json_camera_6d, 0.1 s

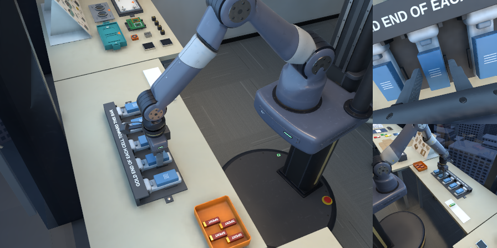R -94 102 1131, 0 68 73, -37 -68 64, 47. Base. Camera 933, 0 -69 -73
{"arm": {"position": [-0.094, 0.102, 1.131], "rotation": [-0.928, 0.273, -0.252, -0.371, -0.676, 0.636], "gripper": 0.047}, "base": [0.000, 0.000, 0.000]}

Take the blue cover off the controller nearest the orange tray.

{"arm": {"position": [-0.091, 0.098, 1.116], "rotation": [-0.928, 0.272, -0.253, -0.371, -0.676, 0.636], "gripper": 0.047}, "base": [0.000, 0.000, 0.000]}
